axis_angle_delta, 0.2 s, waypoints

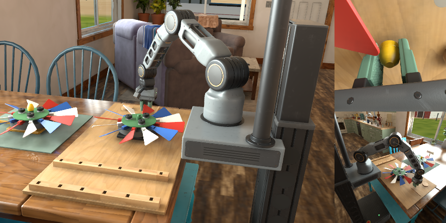R 430 -357 805, 1 0 -100, 100 -4 1, 25. Base. Camera 78 1111 1353, 15 -92 -35, -98 -18 4

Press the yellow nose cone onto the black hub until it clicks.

position: -0.1 0.8 4.4; gripper: 0.0
base: 0.0 0.0 0.0
